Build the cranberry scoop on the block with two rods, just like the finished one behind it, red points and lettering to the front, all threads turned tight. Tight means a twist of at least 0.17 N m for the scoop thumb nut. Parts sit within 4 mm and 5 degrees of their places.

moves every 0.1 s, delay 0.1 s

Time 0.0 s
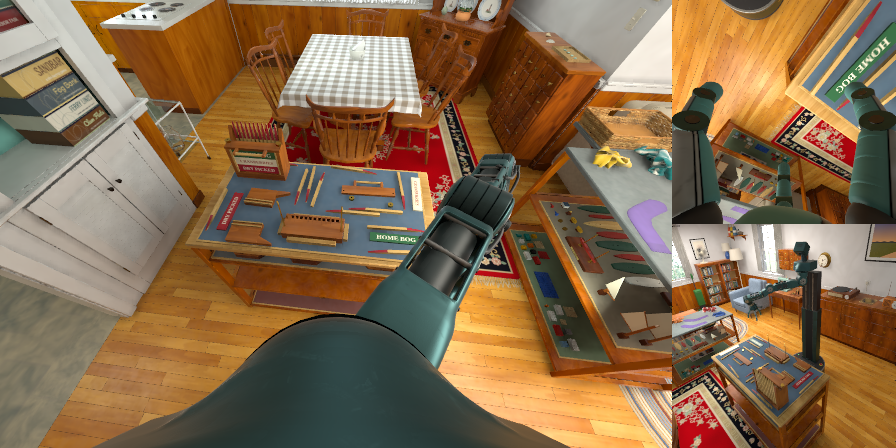C554 R594652341500600500501500600148t500416653i573542653m427542653e554574310

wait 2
R503501503502502498500
R507502509504506494500
R511503514506509491500
R514504519509513488500
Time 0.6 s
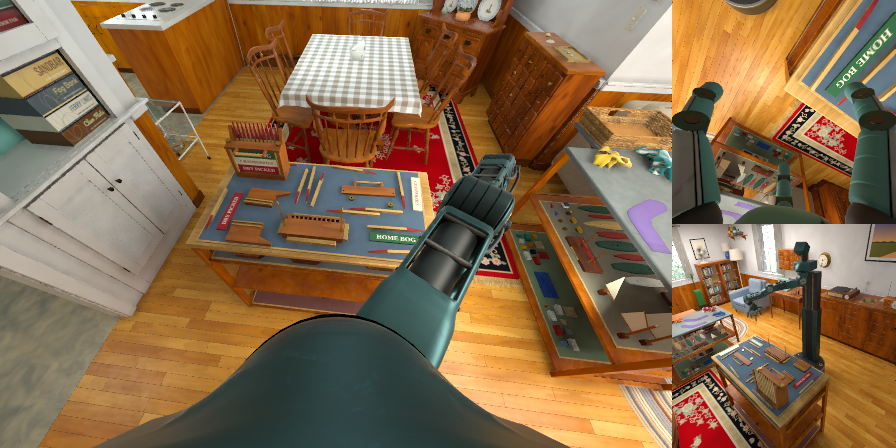C554 R596653344506600504507496600148t500416653i573542653m427542653e554576310

R518503522511517486500
R521501525513520484500
R522500525516523484500
R522497525518525484500
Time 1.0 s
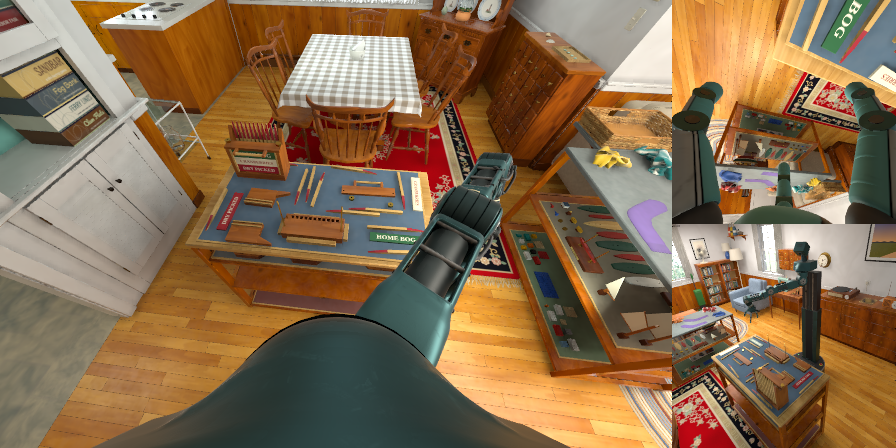C554 R605654354530594516530475592148t500416653i573542653m427542653e552582310

R521495522518528485500
R518493519519529486500
R515491516520529488500
R511492512520529491500
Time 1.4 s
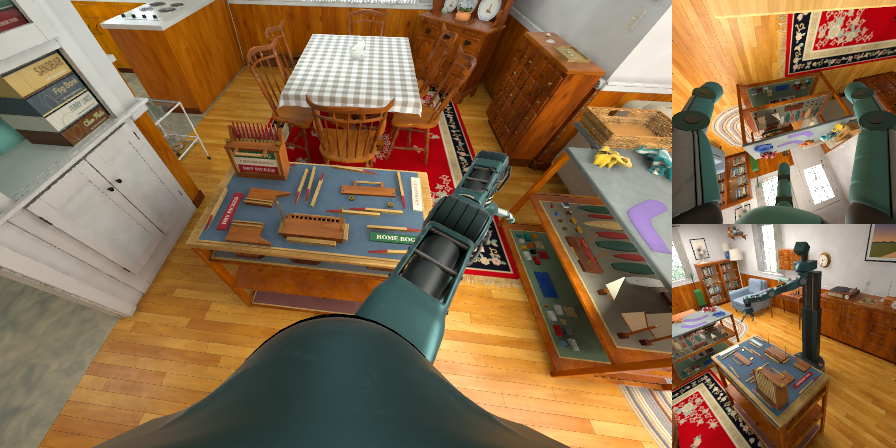C554 R614651363557579522554444563148t500416653i573542653m427542653e550590309

R509492509519527493500
R505494506517525496500
R502495504515522498500
R501495503513518498500
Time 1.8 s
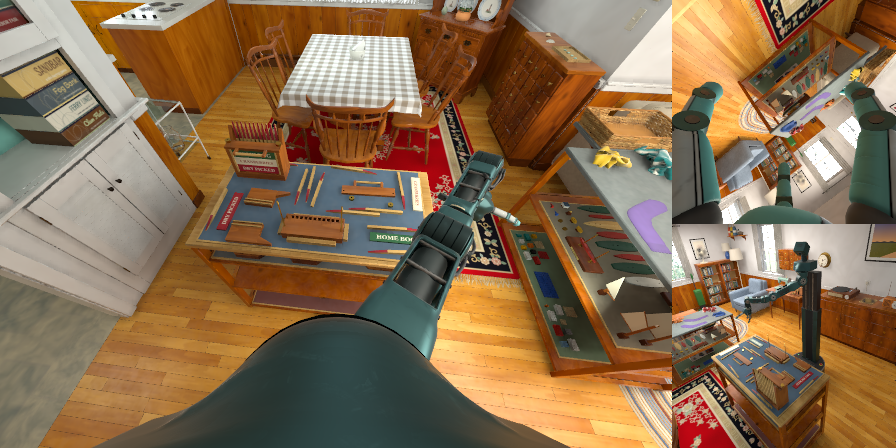C554 R618647366571568515565427520148t500416653i573542653m427542653e548596308

R500498502510513499500
R499499501506508500500
R499499500503504500500
hold
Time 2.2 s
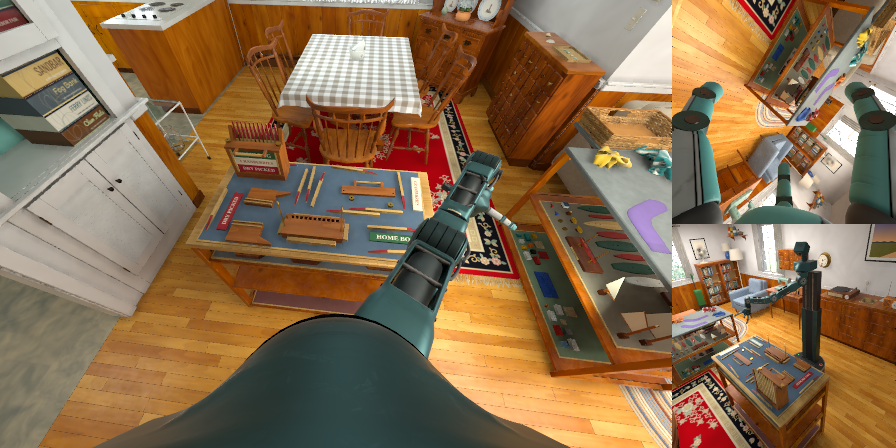C554 R618646367574566511566425499148t500416653i573542653m427542653e547599308

R500500500
hold
hold
B500500502
B501500510
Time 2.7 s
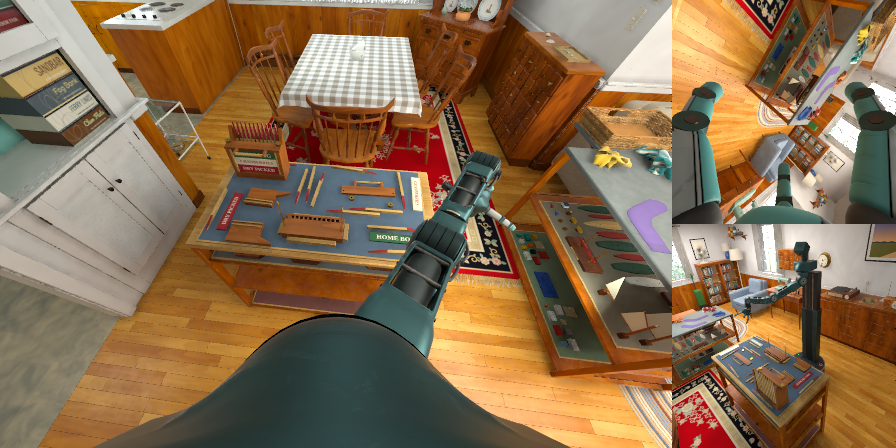C554 R618646367575566511566425499148t500416653i573542653m427542653e547599308

B503500522
R499500501 B505500535
R498500503 B507500546
B508500556
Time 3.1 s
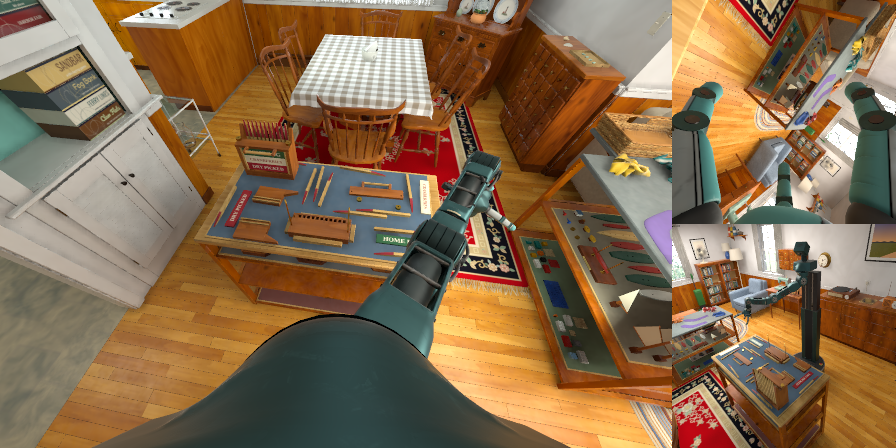C554 R617646367574566511566425499148t500416653i573542653m427542653e545599309

R498500502 B509501564
B509501570
B510501574
B510501576
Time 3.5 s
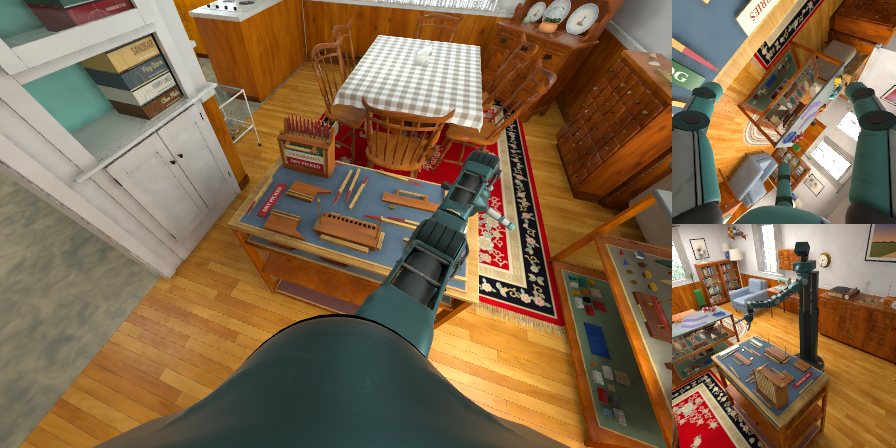C554 R617646367575566511566425499148t500416653i573542653m427542653e544598310

R499500500 B511501577
B511501575
B510501572
B509501567
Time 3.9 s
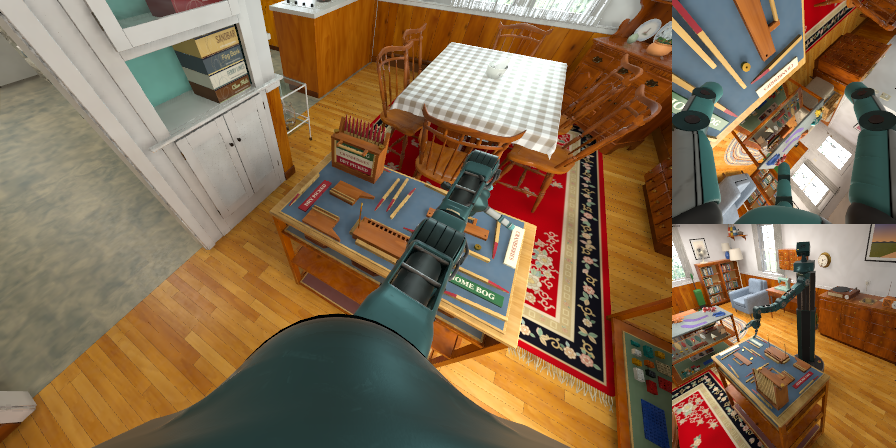C554 R617646368575566511566425499148t500416653i573542653m427542653e544598309

R500499498 B508501560
B507501551
B505500540
R502500499 B504500529
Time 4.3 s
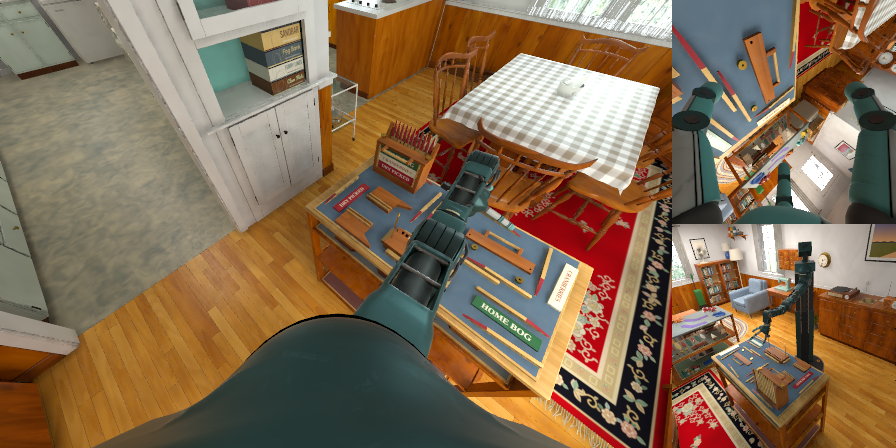C554 R617646367575566511566425499148t500416653i573542653m427542653e546599308

B503500518
R502499498 B503500506
B509500493
B521500482
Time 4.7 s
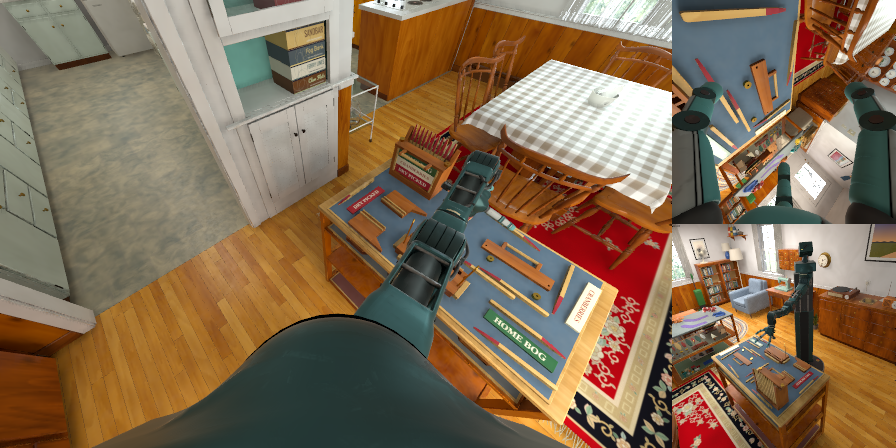C554 R618646367575566511566425499148t500416653i573542653m427542653e547599308

B534499472
R501504505 B545499463
B554498457
B561498453
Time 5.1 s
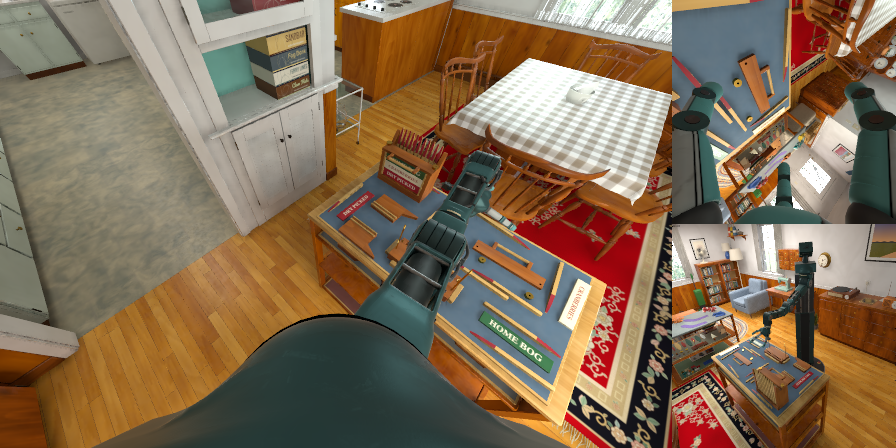C554 R618646367575566511566425499148t500416653i573542653m427542653e549599311

B563497451
B562497452
B558497455
R501499499 B552498461
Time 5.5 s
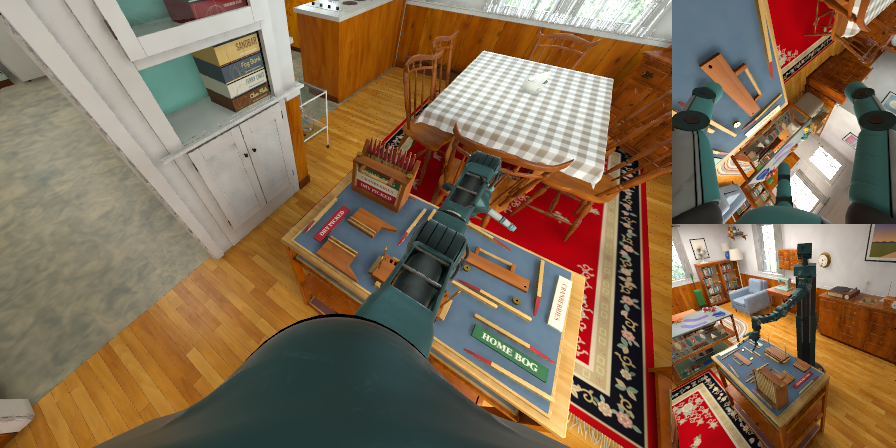C554 R618646367575566511566425499148t500416653i573542653m427542653e549599309

B543499468
B531499477
R499498497 B518499486
R498497496
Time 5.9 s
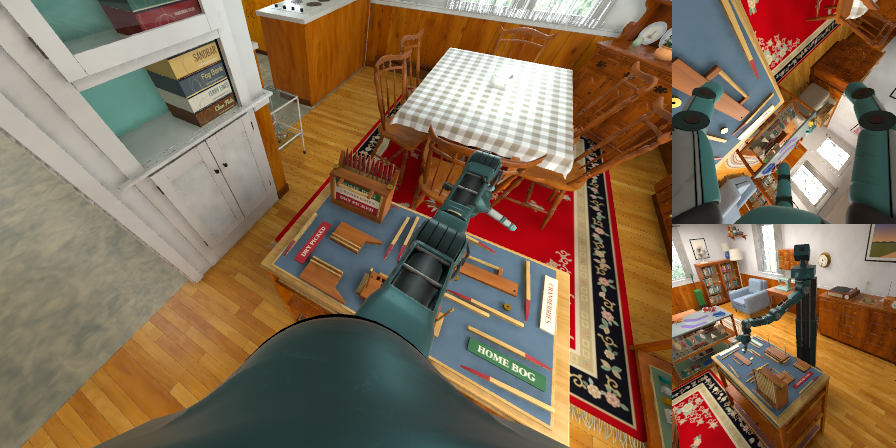C555 R618647366574566511566425499148t500416653i573542653m427542653e547598306

hold
hold
hold
hold
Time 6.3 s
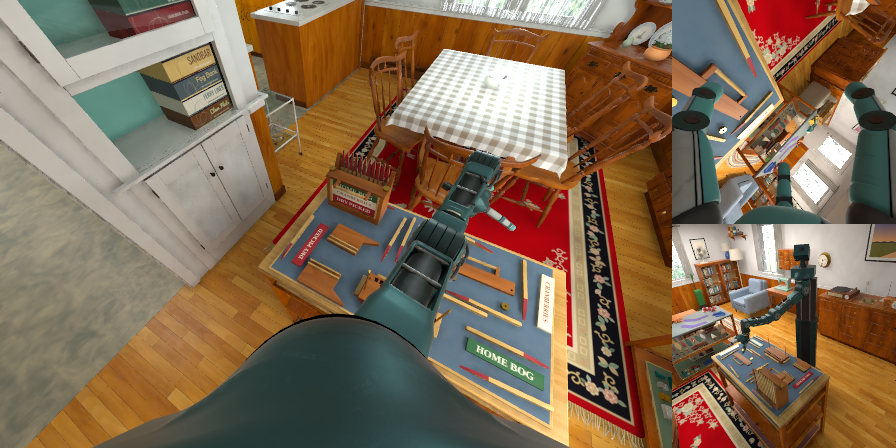C554 R618646367575566511566425499148t500416653i573542653m427542653e547599309

hold
hold
hold
hold
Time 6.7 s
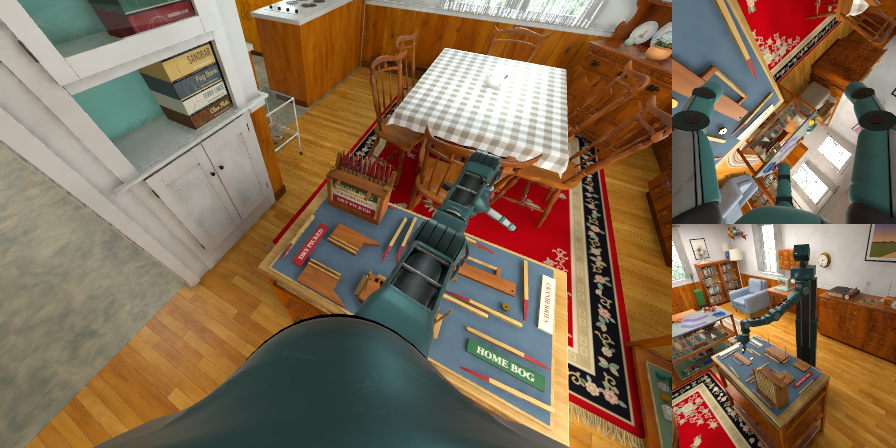C554 R617646367575566511566425499148t500416653i573542653m427542653e547599307

hold
R498502501501502501500t500504500i496498500m504498500
R497504501502503501500t500510500i492495500m509495500
R495505500502505502500t500512500i490494500m510494500
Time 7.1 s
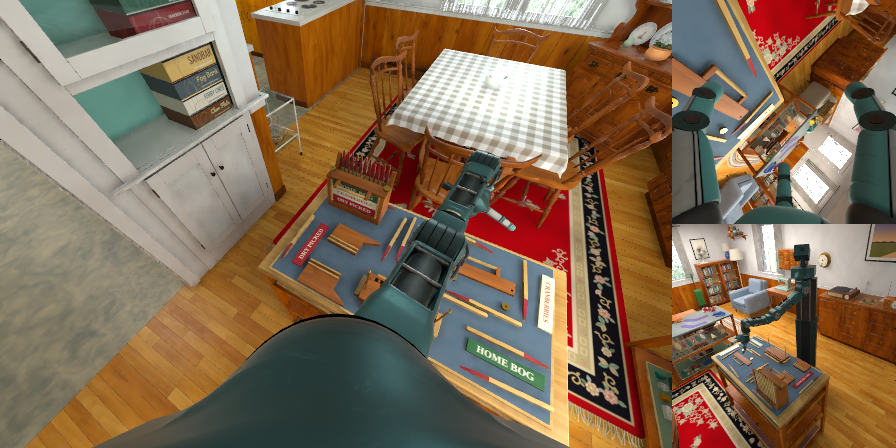C554 R617647367574566511567426497146t500418653i570541653m430541653e547599307

R494505499502506503500t500510500i491495500m509495500
R492506499504508503500t500507500i491495500m509495500
R491508499505509504500t500505500i491495500m509495500
R489510499505511505500t500505500i491495500m509495500
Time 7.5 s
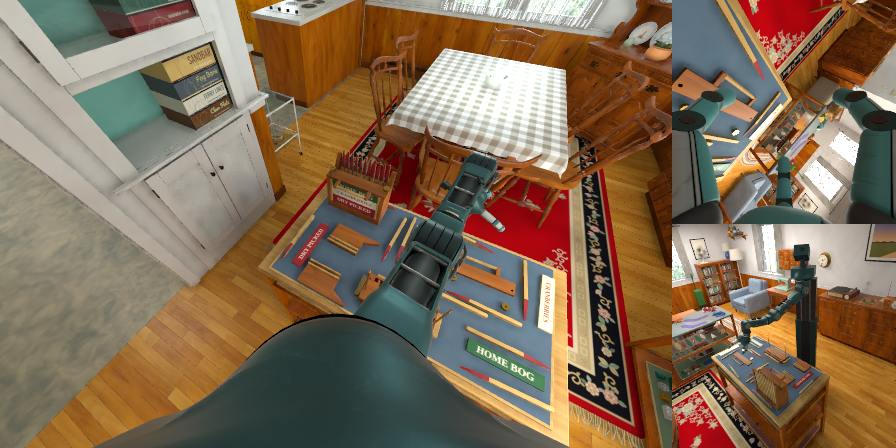C554 R614649367572569506569429486119t500431653i558534653m442534653e546601308

R489510499505512505500t500506500i491495500m509495500
R488511499505512505500t500507500i490494500m510494500
R488511500505512505500t500508500i490494500m510494500
R488510499506512505500t500508500i490494500m510494500
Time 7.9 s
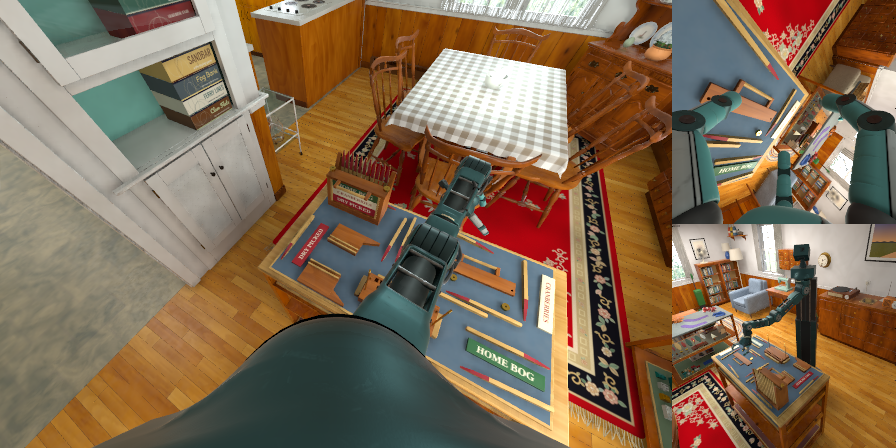C554 R609654366567574499570436469096t500439653i547527653m453527653e544602307

R488511499506512506500t500508500i490494500m510494500
R488511499505512506500t500508500i490494500m510494500
R488510500505512506500t500508500i489494500m511494500
R488511500506512506500t500511500i489494500m511494500
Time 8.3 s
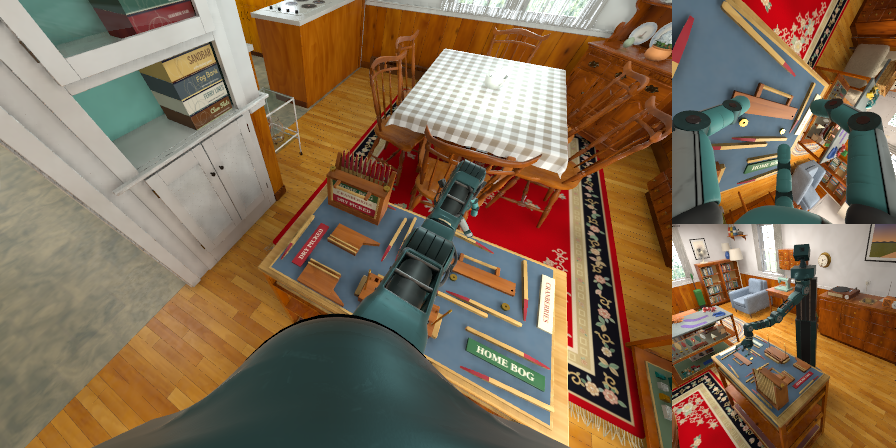C554 R604659366560580493568445451071t500449653i535520653m465520653e543605307

R488511499506512505500t500512500i489493500m511493500
R488511499505512505500t500512500i495497500m505497500
R488511499505512506500t500513499i495497499m505497499
R489511500505512506500t500513499
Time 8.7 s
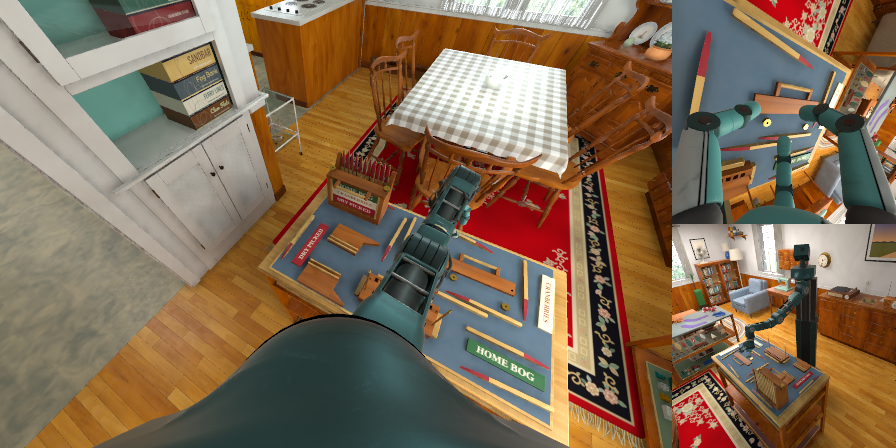C554 R598664365552585490561455435046t500463653i525514653m476514653e542609305

R489511499505513506500t500503499i494496498m506496498
R489511500505513506500t500508497i485491494m515491494
R488511499505512506500t500503500i500500501m500500501
R488510499505512506500t500506498i496498498m504498498
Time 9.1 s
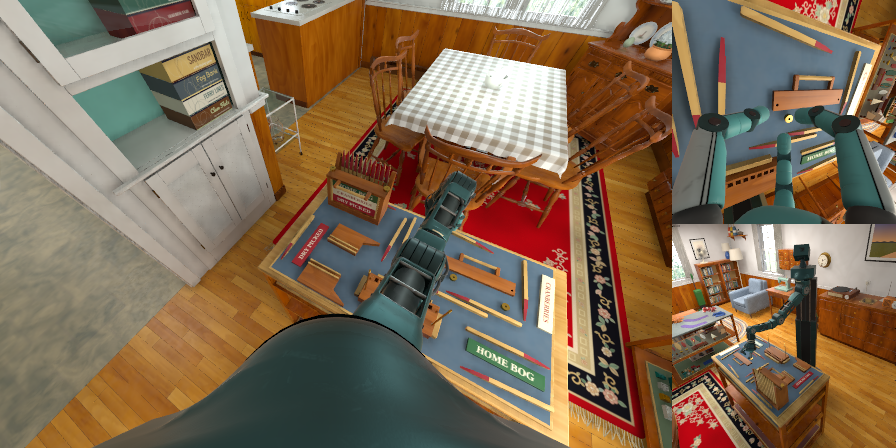C554 R593669365541590487551466421024t500474651i515509650m485508650e540612304

R489510500505512506500t500497502i507504503m493504503
R489511500505512506500t500499502
R489511499505512506500t500499502m495503502
R489511499505512506500
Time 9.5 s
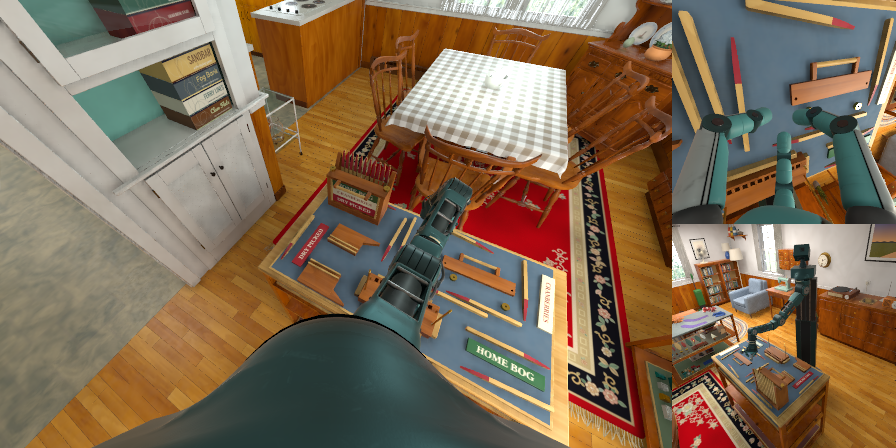C554 R588673365531594488538476411032t500474653i520512652m480511652e539615301

R490511500505512506500
R489511500505512506500
R489510499505512506500
R489510500505513507500
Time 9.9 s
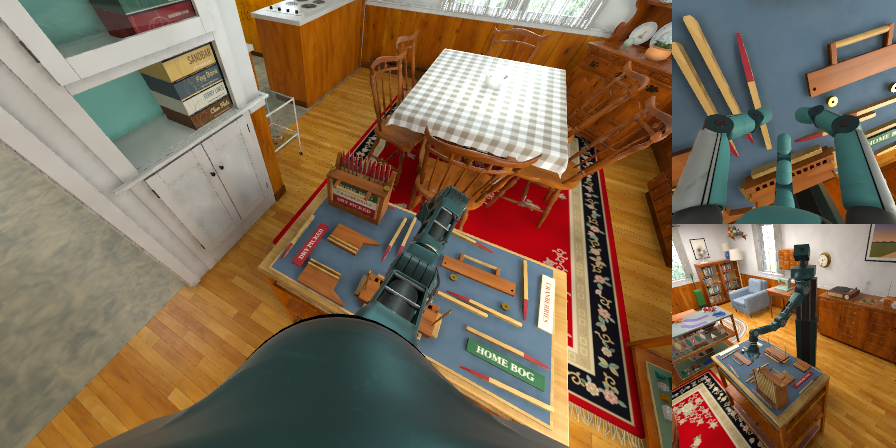C554 R583678365520598490523486404033t500475653i521512652m479512652e537619299

R489511500505512507500
R489511500505512506500
R490511499504512506500
R491511500504511506500
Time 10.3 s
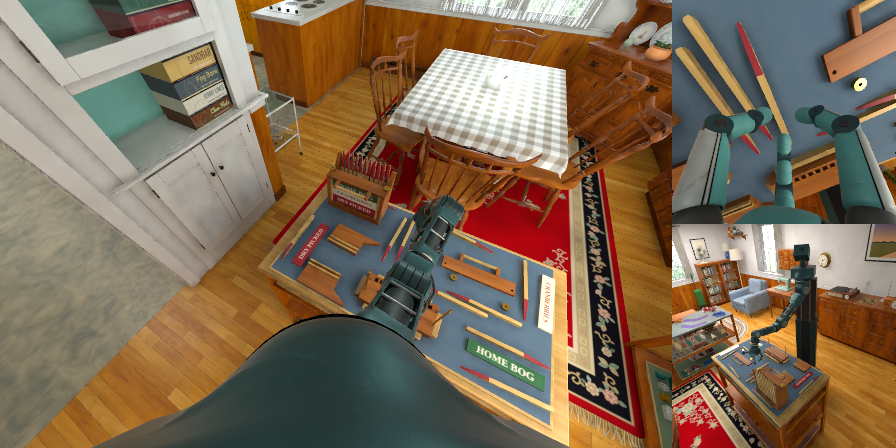C554 R577683365508600495505494400033t500475653i521512652m479512652e536623296

R491513499504509505500
R494515500503507504500
R496515500502504503500
R498513500501502501500
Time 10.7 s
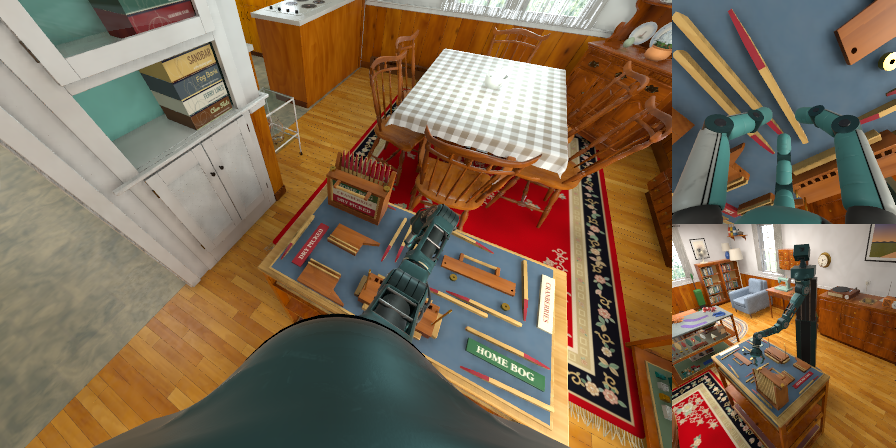C554 R574689365501600499493499400033t500475653i521512652m479512652e535625294

R499511500
R499508500
R500506500501500500500
R500505500
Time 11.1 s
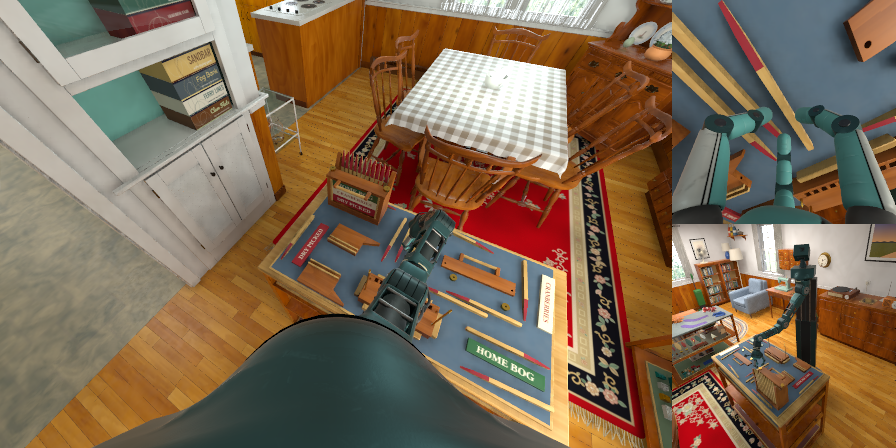C554 R574693365500600500492500400033t500475653i521512652m479512652e535625294

R500504500
hold
hold
hold
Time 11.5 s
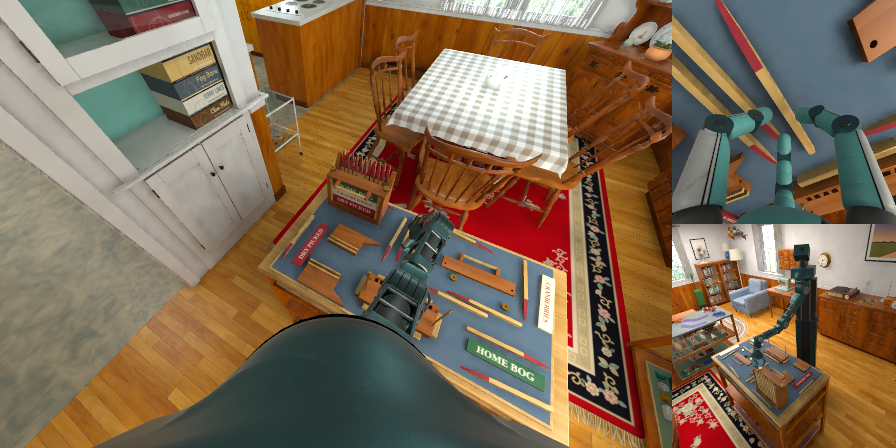C554 R574695365500600500492500400033t500475653i521512652m479512652e535625294

R499508500499501500500
R499516500
R500519501500500500500
R501517501
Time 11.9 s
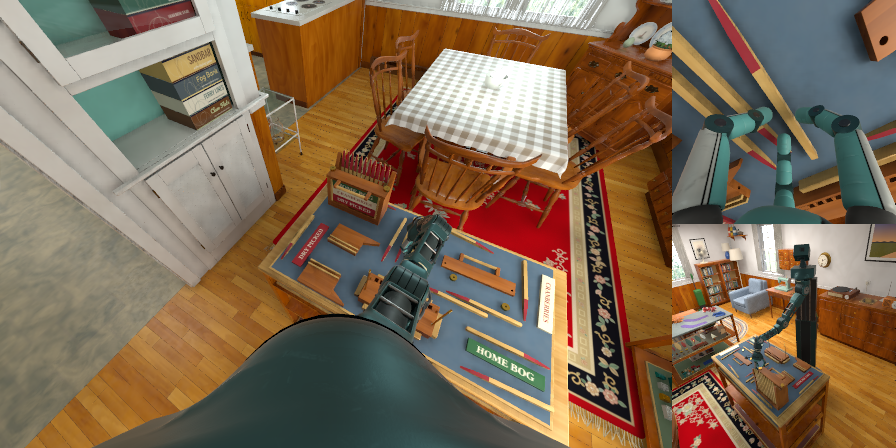C554 R574700365500600499491499400033t500475653i521512652m479512652e536623296

R501510500
R500503500
hold
Rt500503500i498499500m502499500
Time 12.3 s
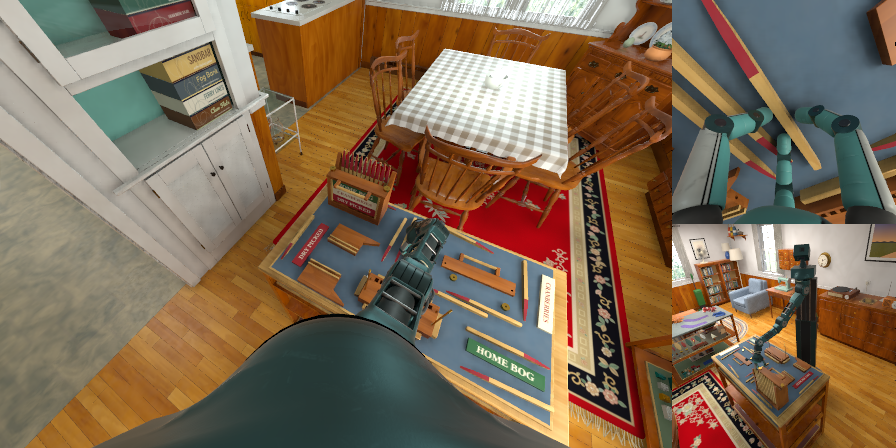C554 R574702365500600500491500400033t500475652i521512652m479512652e537621297

Rt500505500i496498500m504498500
Rt500505500
Rt500506500i496498500m504498500
Rt500506499i496498500m504498500
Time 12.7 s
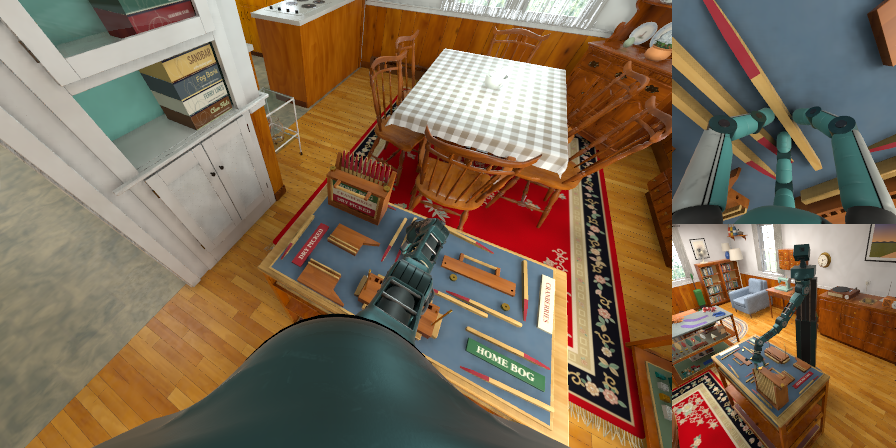C554 R574702366500600500491500400025t500479653i517510652m482510652e537621297

Rt500507499i496498500m504498500
Rt500506499i496497500m504498500
Rt500501500i499500500m504497500
Rt500499500m505497500
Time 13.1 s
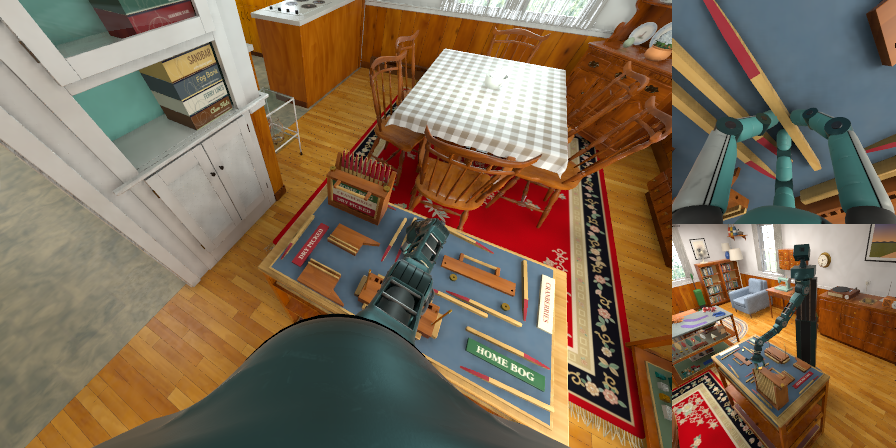C554 R574702366500600500491500400017t500484653i515509653m485508653e537621297

Rm505497499
Rm506497499
Rt500503499i496498498m504498498
Rt500506498i492495496m507496496
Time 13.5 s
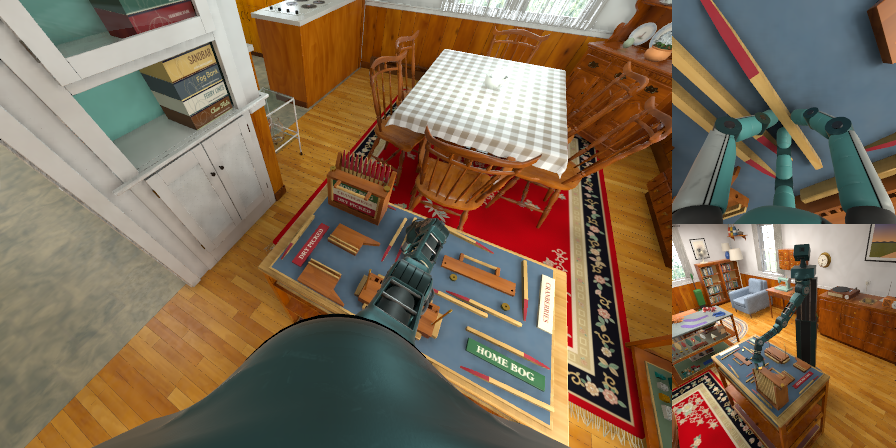C554 R574702366500600500491500400017t500483653i516509653m487507653e537621298

Rt500509496i488493494m511494493
Rt500508496i487493494m511493494
hold
hold
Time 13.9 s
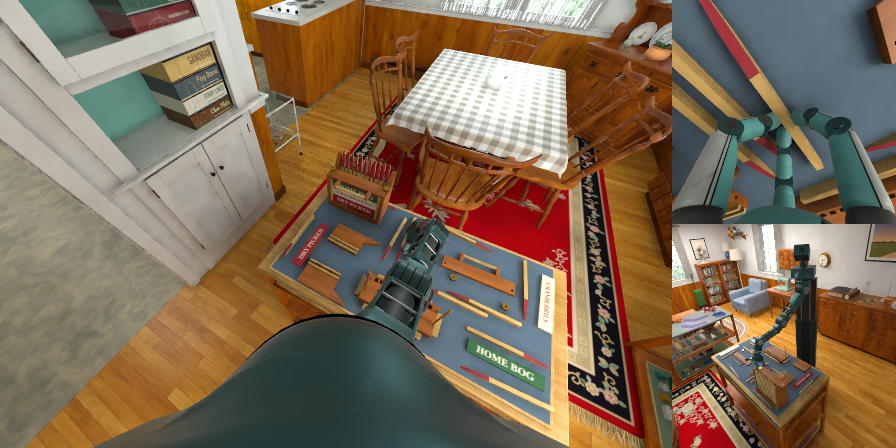C554 R574702365500600500491500400011t500488651i515509652m491505651e537621297

R501495500
R501488501
R501483501
R499482499
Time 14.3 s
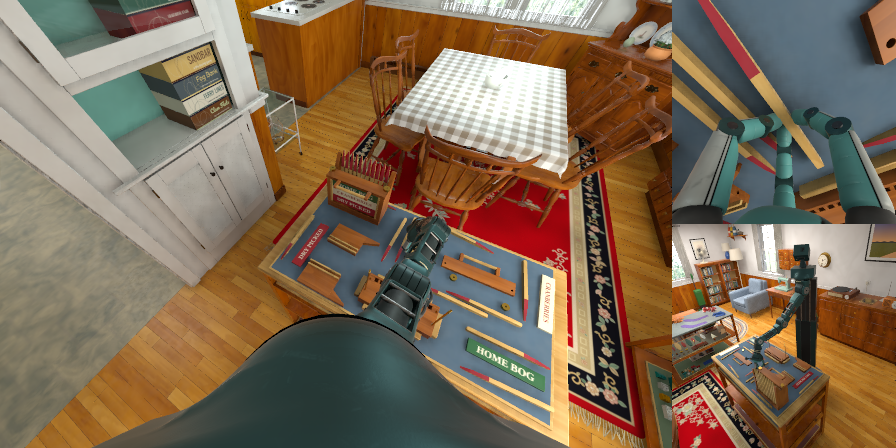C554 R574698365500600500491500400010t500489650i516509653m492505651e535623295

R499488499
hold
hold
hold
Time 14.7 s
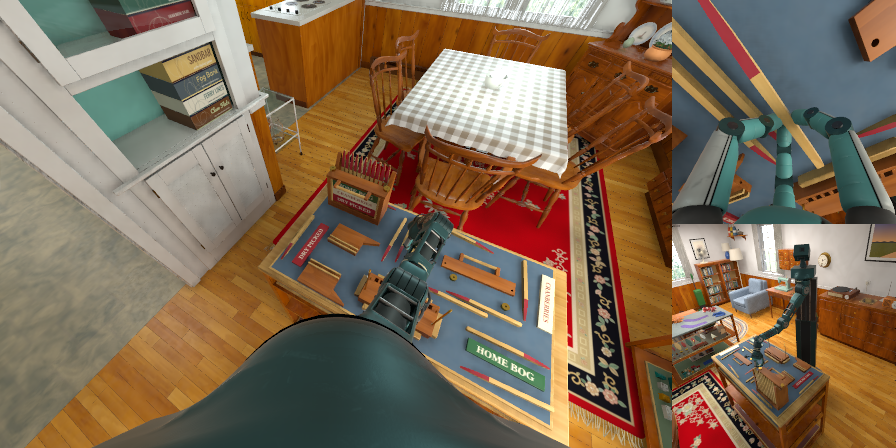C554 R574695365500600500491500400010t500489650i516509653m492505651e535625295

hold
hold
R500502499
R500506500e500507500
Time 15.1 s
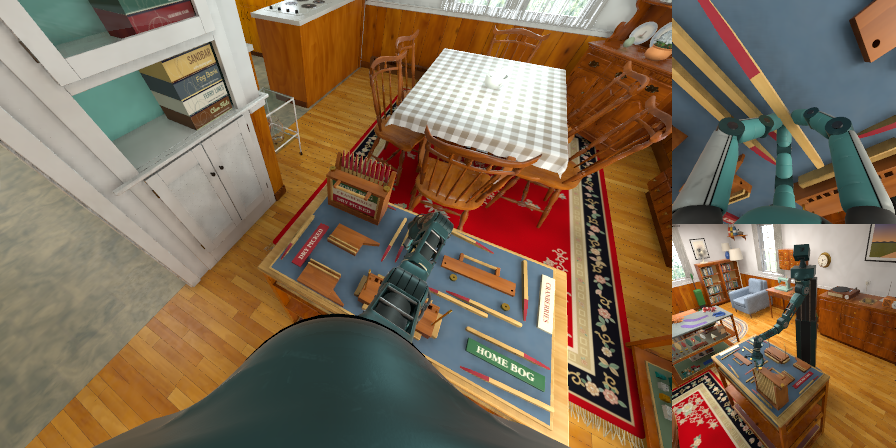C554 R574696365500600500491500400010t500489650i516509653m492505651e535625295

R500506500e500509500
hold
hold
hold
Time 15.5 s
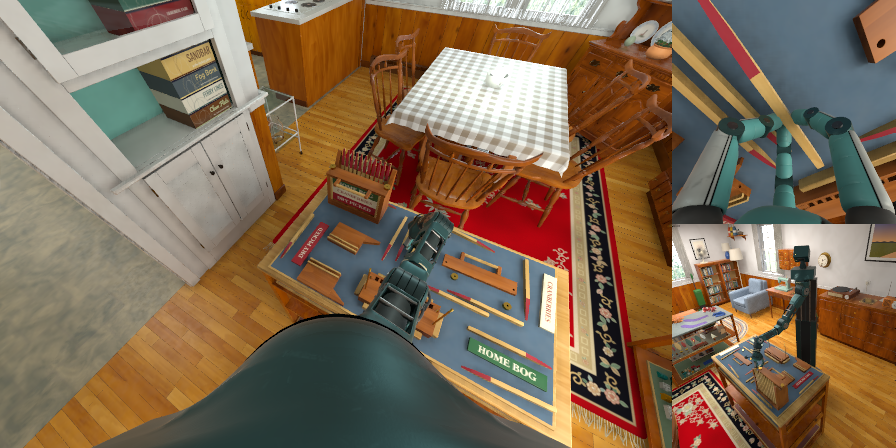C554 R574695365500600500491500400010t500489650i516509653m492505651e535625294

hold
hold
R501496499504498499500
R502490496509497498500
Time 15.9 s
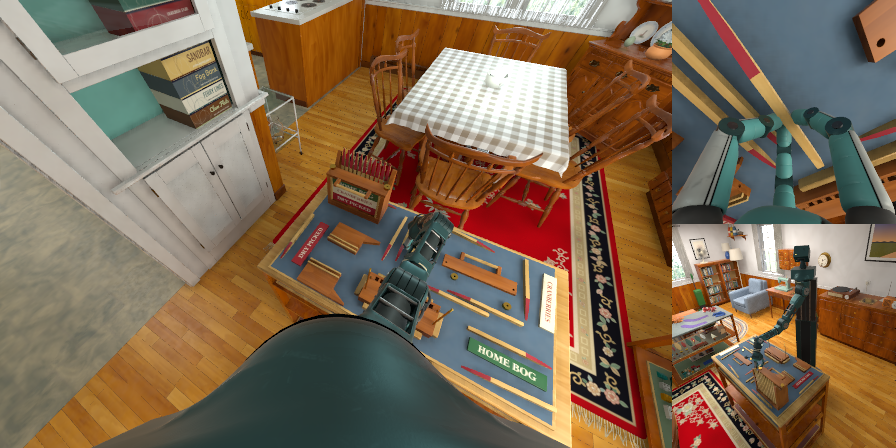C554 R574694365501600502492502400010t500489650i516509653m492505651e535626293

R502484490515495496500
R501479485521493494500
R497476478525492491500
R494475474527492489500
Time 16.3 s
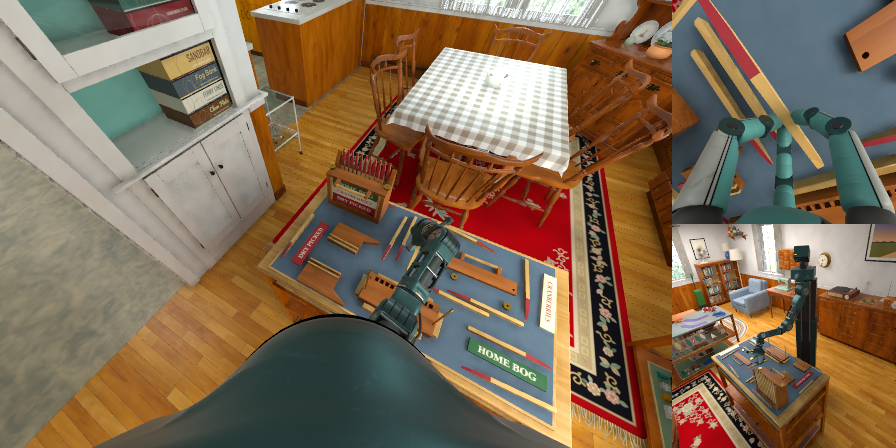C554 R574686360508595531503531405010t500489650i516509653m492505651e527640275

R490475470528494488500
R487475467529496487500
R485475466528498486500
R485476466527500486500
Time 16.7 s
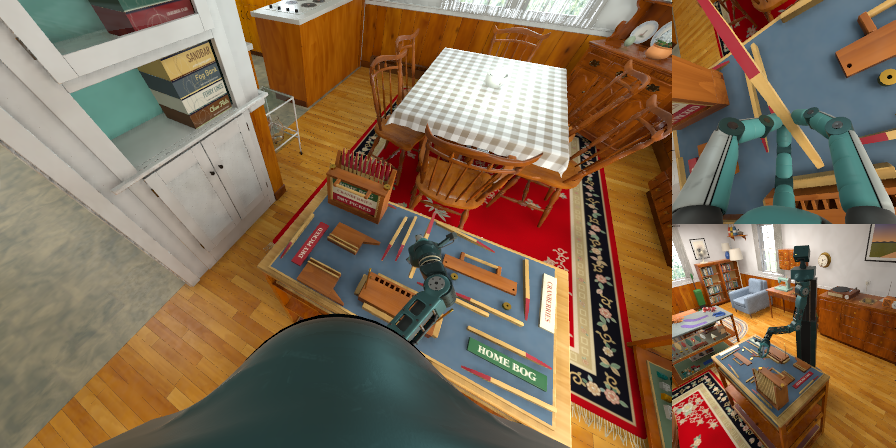C554 R569674347521571567519564426010t500489650i516509653m492505651e510649253

R484479466525501487500
R483482466524502488500
R481486465523504488500
R480489464523506488500
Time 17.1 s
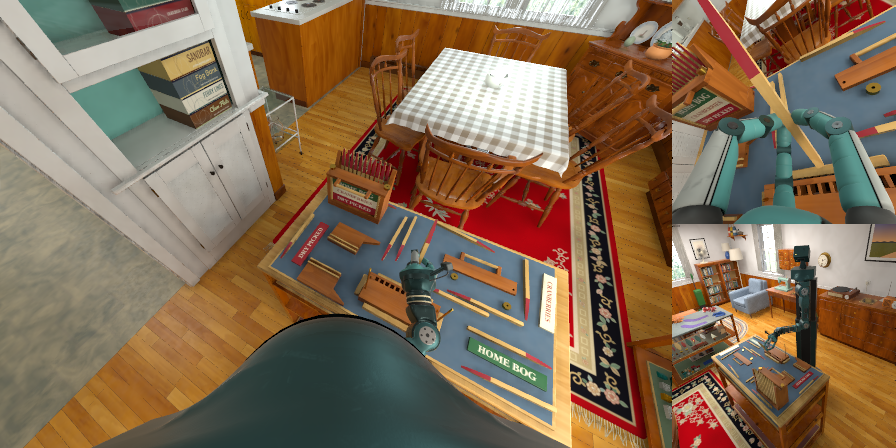C554 R562665333534538586531582452010t500489650i516509653m492505651e492650239

R478492464522508488500
R478496466522509489500
R485505477517508492500
R495513490511506495500
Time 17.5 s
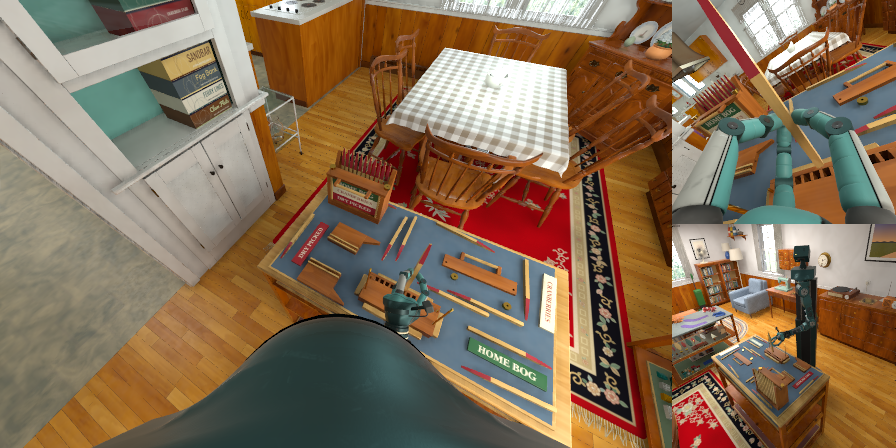C554 R554662320547505588540588473010t500489650i516509653m492505651e482647233

R501515500505503498500
R503512504
R502507504500500500500
hold
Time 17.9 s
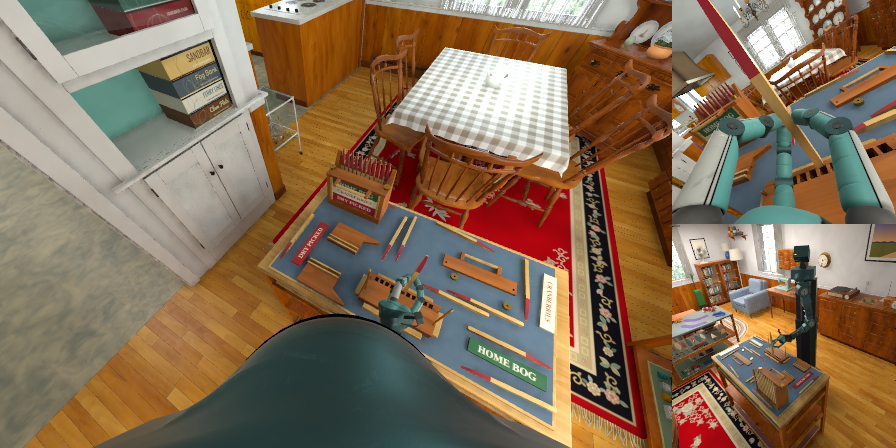C554 R554667320550500587541588476010t500489650i516509653m492505651e485648234

hold
hold
hold
R501500500
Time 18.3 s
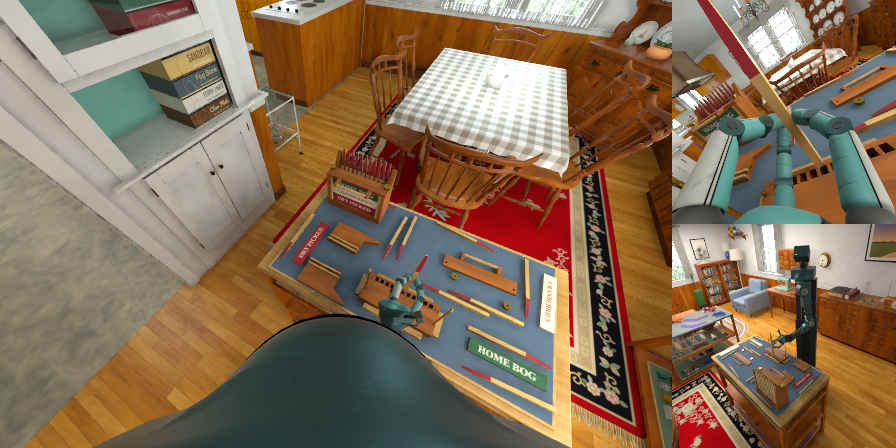C554 R554667320550500587541588476010t500489650i516509653m492505651e485648235

R501500500500501500500
R500502500499503500500
R498504500499505500500
R498505500499505500500
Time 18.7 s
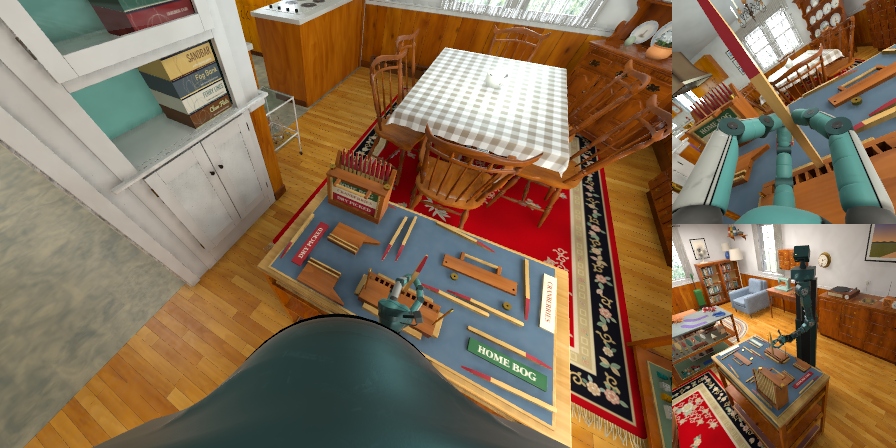C554 R554668320553501585540588474010t500489650i516509653m492505651e485648233

R499504501498505501500
R500503501
hold
hold
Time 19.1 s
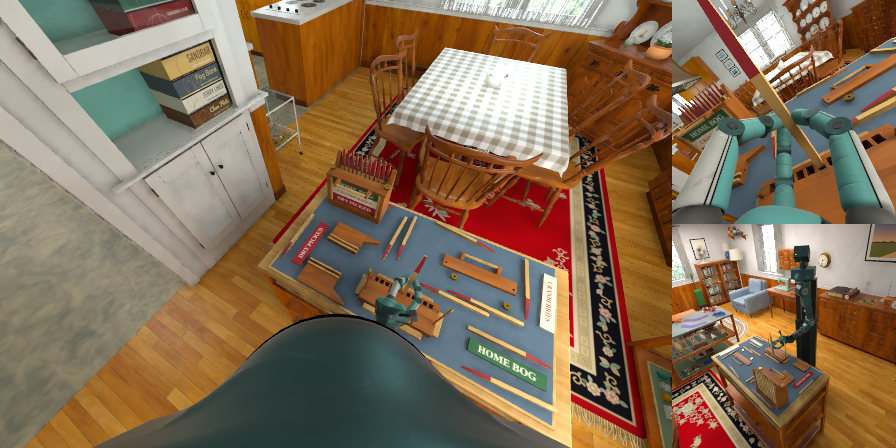C554 R554669320557503582538588471010t500489650i516509653m492505651e485648231

hold
R500503500
R500507500
R500509500
R500511500
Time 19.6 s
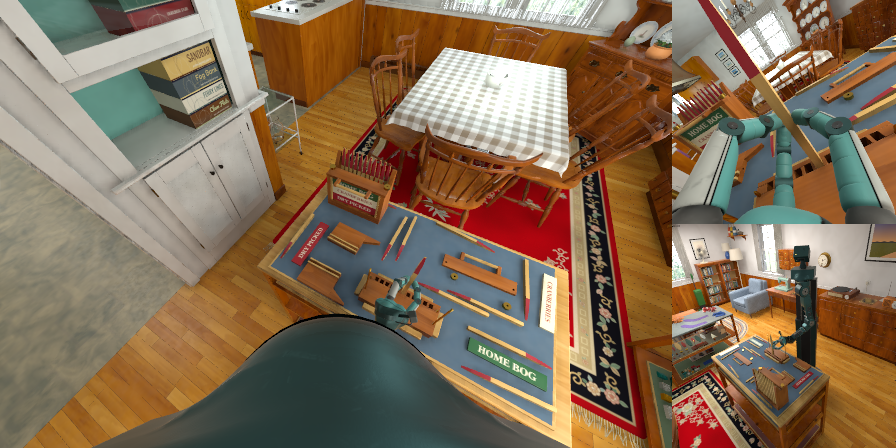C554 R554672320557503582538588471010t500489650i516509653m492505651e486648232

R500513500
R500513500
R500508500
R500503500
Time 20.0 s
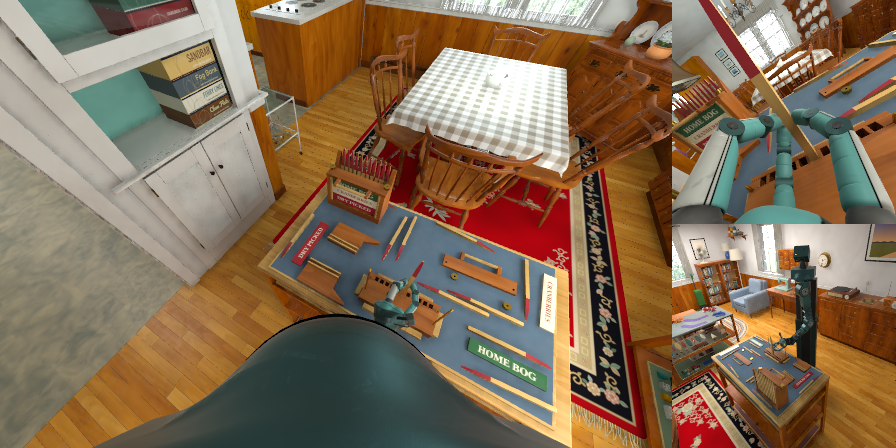C554 R554676320557503582538588471010t500489650i516509653m492505651e488649234

R500501500500500500500
hold
hold
hold
R501500499t500500499i490494495m503498497
